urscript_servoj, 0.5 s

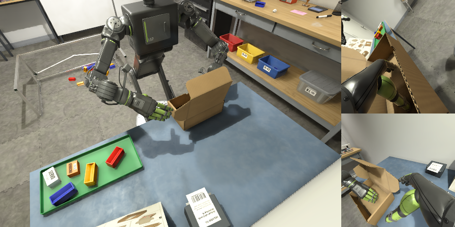R joints 53 40 -22 76 92 -83 12, 554 -214 223, -28 66 -70, 93 37 -2, 96, tips 15 -12 123, 21 106 124, 4 107 125, -12 107 121, -28 104 102. L joints 44 29 -53 94 68 -63 -47, 485 48 13, 23 -1 -97, -3 100 -2, 96, tips 13 13 122, 19 -105 124, 2 -107 125, -13 -107 121, -28 -104 103. Torso joints 404. Base. Camera 1060 -405 760, -61 29 -74, 47 88 -4
servoj([0.9228, 0.6924, -0.3891, 1.3328, 1.6125, -1.4414, 0.2054]) # right
rq_move(0) # right
set_thumb([0.015, -0.012, 0.123]) # right
set_index([0.021, 0.106, 0.124]) # right
set_middle([0.004, 0.107, 0.125]) # right
set_ring([-0.012, 0.107, 0.121]) # right
set_little([-0.028, 0.104, 0.102]) # right
servoj([0.7669, 0.5148, -0.9324, 1.6407, 1.1905, -1.1055, -0.8208]) # left
rq_move(0) # left
set_thumb([0.013, 0.013, 0.122]) # left
set_index([0.019, -0.105, 0.124]) # left
set_middle([0.002, -0.107, 0.125]) # left
set_ring([-0.013, -0.107, 0.121]) # left
set_little([-0.028, -0.104, 0.103]) # left
set_torso([0.404])
set_base([0.000, 0.000, 0.0000])

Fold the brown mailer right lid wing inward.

servoj([0.7534, 0.6635, -0.3964, 1.3962, 1.4442, -1.1026, 0.6332]) # right
set_index([0.021, 0.106, 0.125]) # right
set_middle([0.004, 0.106, 0.125]) # right
set_little([-0.028, 0.105, 0.103]) # right
servoj([0.7639, 0.5070, -0.9483, 1.6176, 1.1811, -1.1141, -0.8268]) # left
rq_move(19) # left
set_thumb([0.015, 0.010, 0.124]) # left
set_index([0.021, -0.104, 0.124]) # left
set_middle([0.004, -0.105, 0.126]) # left
set_little([-0.028, -0.104, 0.102]) # left
set_base([0.000, 0.000, -0.0003])
